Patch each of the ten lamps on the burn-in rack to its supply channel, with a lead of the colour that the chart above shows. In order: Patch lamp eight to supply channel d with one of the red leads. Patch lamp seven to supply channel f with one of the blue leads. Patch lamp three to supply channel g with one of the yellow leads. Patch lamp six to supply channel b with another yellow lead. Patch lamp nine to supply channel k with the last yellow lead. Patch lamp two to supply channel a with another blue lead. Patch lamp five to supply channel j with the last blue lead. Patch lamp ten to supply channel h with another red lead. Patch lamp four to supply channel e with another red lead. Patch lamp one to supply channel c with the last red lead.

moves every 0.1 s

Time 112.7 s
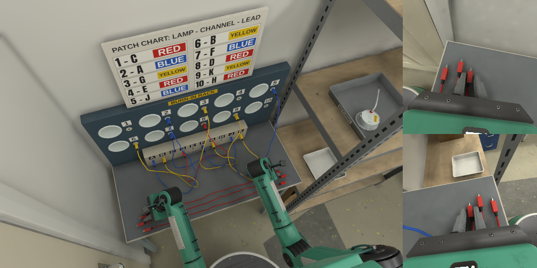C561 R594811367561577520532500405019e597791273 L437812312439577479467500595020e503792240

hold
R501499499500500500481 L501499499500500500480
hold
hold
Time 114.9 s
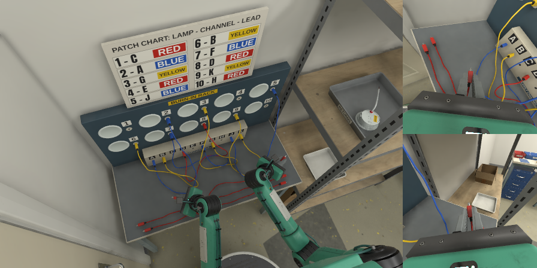C561 R594783372570543556569478431011e608793272 L474793328439573531530485594011e512794228

R501489507489495486500e488497505 L539494516498514499500
R500491507487494488500 L538494516498514499500e501498510
R500494508485493489500 L538494515498514499500e490499514
R500496509485492491500 L538494515498514498500e490498515
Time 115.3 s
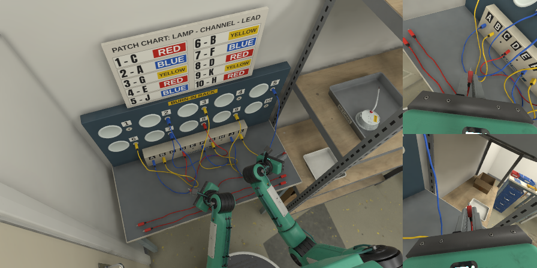C561 R595779376574539555567449446011e605792276 L494791336448575542551488585011e512793233

R500497510485491493500 L537495516497514498500
R500498511485490495500 L538494516498515499500e500496516
R499496512486489496500 L538494516499515499500e494497517
R498492514487487497500 L537494516500515499500e490497517
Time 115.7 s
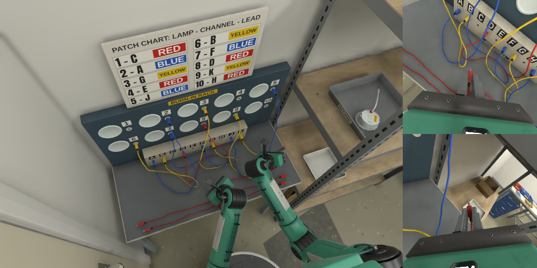C561 R595778381570545556568435466011e606790281 L508789343458577548566490574011e510792239

R497490516488485498500 L536495516500516499500e495496516
R497488518490484499500 L535496519501516499500e499495515
R497487519492483499500 L533497525502516499500e491494521
R495487523494482499500 L529502533502516499500e483491528
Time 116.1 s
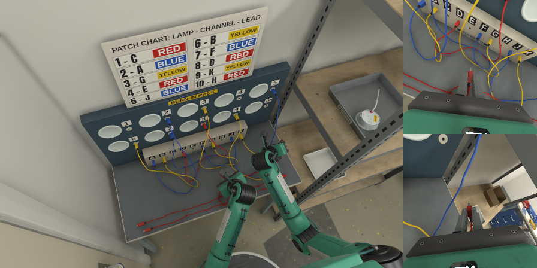C561 R593774389558553562570429494011e609789288 L524787352471577557581488557011e508789247

R493489528496481499500 L524507541501515499500e487488531
R490491536498482499500 L519511548501514499500
R489493541499484500500 L514513550502512499500
R486496545501488501500 L504516550502509499500
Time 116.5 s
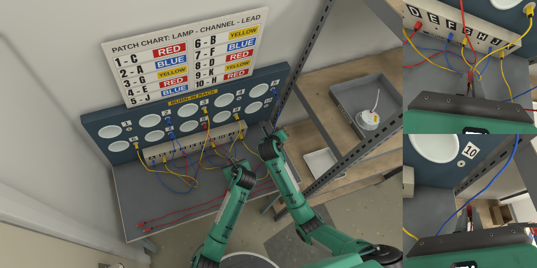C561 R589770405539556573567429519011e612785297 L534792373486576563592487536011e505784261

R485499545503491501500 L495517547501505499500
R486501539503494502500 L490516540
R489501530 L489513530
R493500518 L492507518
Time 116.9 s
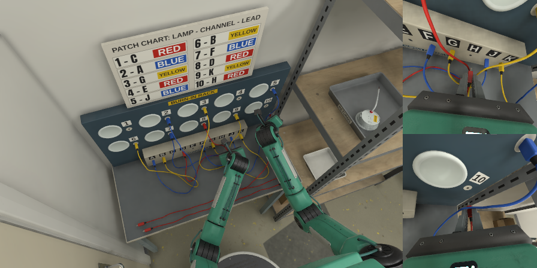C561 R584770423531555578567429523011e610779307 L531800391489576564594487532011e505777271

R496499507501500500500 L495502508
R498498501
R499499499
L499499500
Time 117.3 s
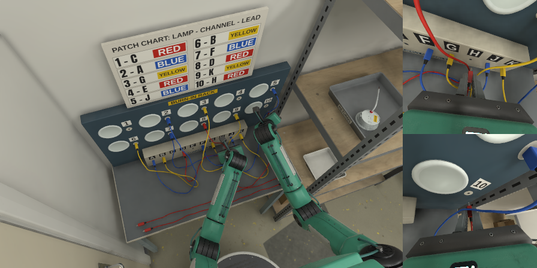C561 R583770425531554578567429523011e609778309 L531801394489576564594486532011e504776273

hold
hold
hold
R499498498 L499498498
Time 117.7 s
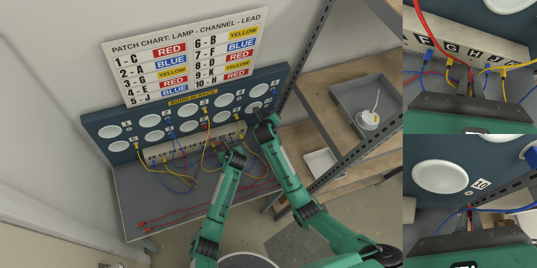C561 R583771425531554578567429523011e609778309 L530801394489576564594486532011e505776273

L498498498
R499498498
hold
hold
hold
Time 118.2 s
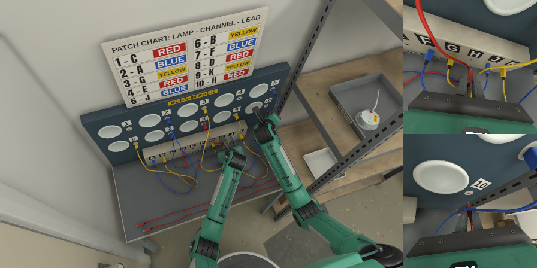C561 R583770425531554578567429523011e609778308 L530801394489576564594486532011e504776273

R499498502 L498499501
R499497506 L496500504499500500500
R499497509501500500500 L495500506
R498497510 L496500507499500500500
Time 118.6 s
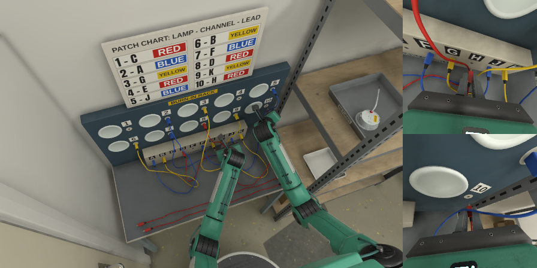C561 R582770428531554578567429522011e609777310 L528801396489577563594487532011e504775275

R497497508 L497499506
R497498506 L497498506
R497498505 L497499505
R497498506 L497499505
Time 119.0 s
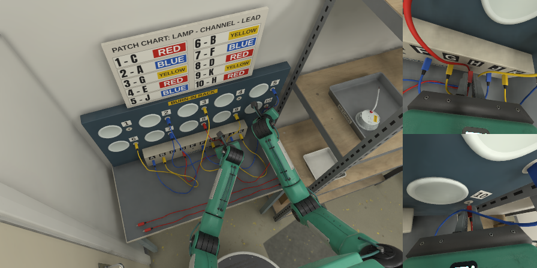C561 R581770431531554578567429522011e607775313 L528801399489577563594487532011e504773277

R497498506 L497499506
R497498507 L497499507
R497498508 L496499509
R496498509 L496499510
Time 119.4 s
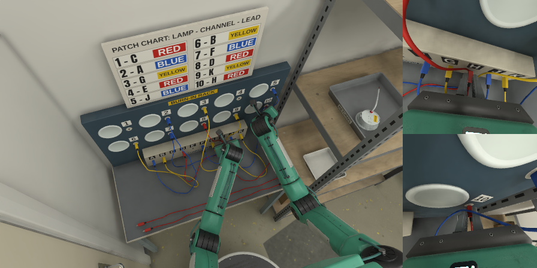C561 R581770433532554578567429522011e606773315 L527801400489578562594487532011e504771279

R497498508
hold
hold
hold
R499498502 L499499502e495501500
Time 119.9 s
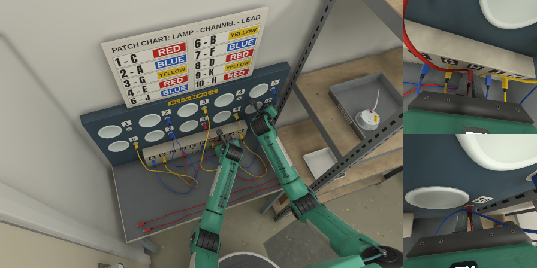C561 R580770434532555577567429522011e605773315 L527801401489578562594487533011e505770280

R500498499 L500499496e495504495
L501499493
L503499490
L505499487
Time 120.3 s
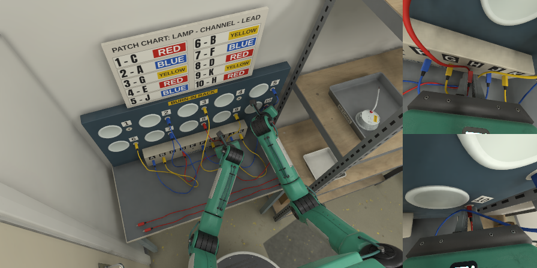C561 R580770434532554578567429522011e606774315 L528801399489577563594487532011e503772278

L506499485
R499498500 L507499488
L509499490
L510499493
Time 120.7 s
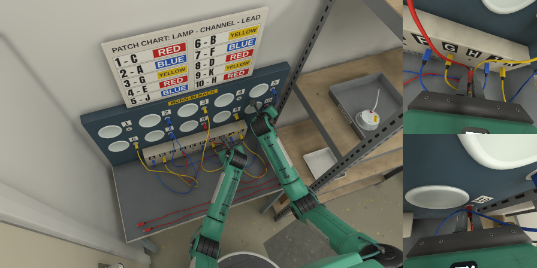C561 R580770434531554578567429522011e606774315 L532801394489577563594487532011e505775274

L508500495
hold
hold
hold
L500498496
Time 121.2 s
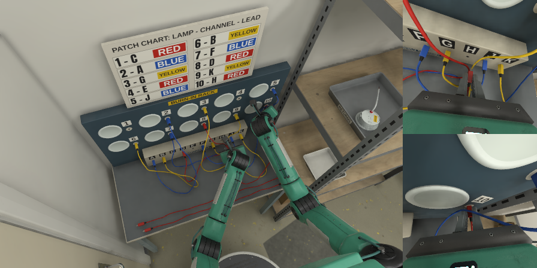C561 R580770434531554578567429522011e606774314 L533801393489577563594487532011e506775274

L502498492
L502499487
L501499483
L498500482
